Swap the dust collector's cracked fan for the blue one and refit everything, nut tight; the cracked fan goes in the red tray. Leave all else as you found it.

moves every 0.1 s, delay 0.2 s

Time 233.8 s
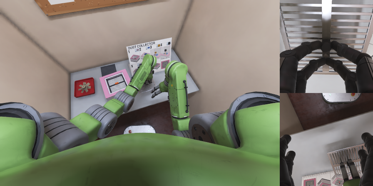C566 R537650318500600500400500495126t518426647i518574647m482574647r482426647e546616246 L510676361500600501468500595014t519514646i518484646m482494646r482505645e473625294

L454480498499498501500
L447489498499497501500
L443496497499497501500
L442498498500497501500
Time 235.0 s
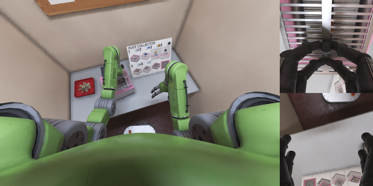C566 R537650318500600500400500495126t518426647i518574647m482574647r482426647e547616246 L453666359500600500459500591013t519514646i518484646m482494646r482505645e449628286

L497509499
hold
hold
hold
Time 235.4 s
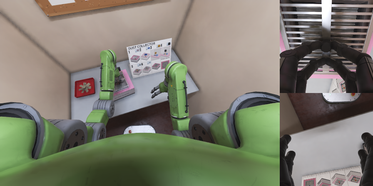C566 R537651318500600500400500495126t518426647i518574647m482574647r482426647e547617246 L449672359500600500459500591013t519514646i518484646m482494646r482505645e448630285

hold
hold
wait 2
L500506498
L499512498500501500500
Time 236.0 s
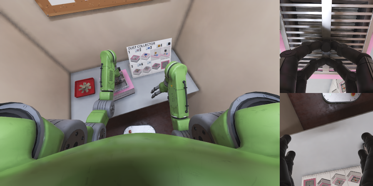C566 R537651318500600500400500495126t518426647i518574647m482574647r482426647e547617246 L449672359500600500459500591013t519514646i518484646m482494646r482505645e448630285

L499514498
L500510499
L500505499
hold
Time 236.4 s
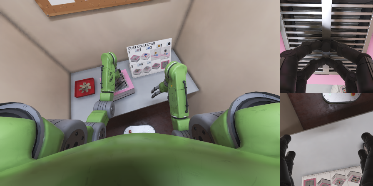C566 R537651318500600500400500495126t518426647i518574647m482574647r482426647e547617246 L449677359500600499459500591013t519514646i518484646m482494646r482505645e448632284

L500500499
hold
Lt500489496i500516494m500516492r500486493
Lt500496499i500506498m500506498r500495498
Lt500501500i500499500m500499500r500501500
Lt500501500i500499500m500499500r500501500
Lt500502500i500499500m500498500r500501500
Lt500502500i500498500m500498500r500502500
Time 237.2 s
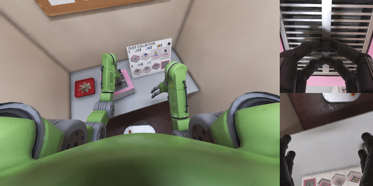C566 R537651318500600500400500495126t518426647i518574647m482574647r482426647e546617247 L449677359500600500459500591017t519516646i518482646m482493646r482507646e448632284

Lt500506500i500494500m500492500r500507500
Lt500514499i500487500m500480500r500517500
Lt500515500i500490500m500478500r500516501
L500500499t500513500i500494501m500486501r500512501
L500498499t500503501m500495501r500507501
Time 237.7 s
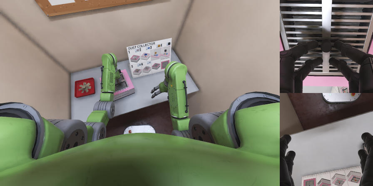C566 R537651318500600500400500495126t518426647i518574647m482574647r482426647e546617247 L449678359500600500459500591039t519527646i518473646m482478646r482520646e448632284

L500490499t500497501i500503501m500500501
L499480499i500503500m500502500r500502500
L496470499t500495500
L492467497t500494498i500510497m500510497r500491497
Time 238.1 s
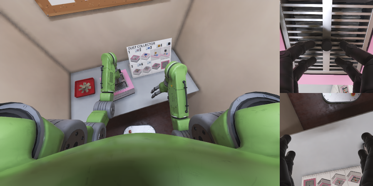C566 R537651318500600500400500495126t518426647i518574647m482574647r482426647e547617246 L449674359500600500459500591040t519529647i518473647m482473647r482526647e448631284

L483468495t500498500i500501500m500501500r500501500
L472471492i500499500r500502500
L461473490r500504502
L456474488r500502501
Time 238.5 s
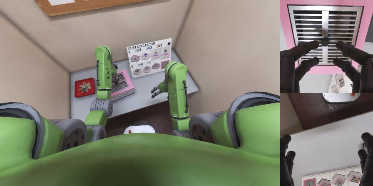C566 R537651318500600500400500495126t518426647i518574647m482574647r482426647e546617246 L442661357500600500459500591033t519525646i518477646m482477646r482524646e445624284

L456475488m500499500
L460477489m500499500
L467481491
L474485493
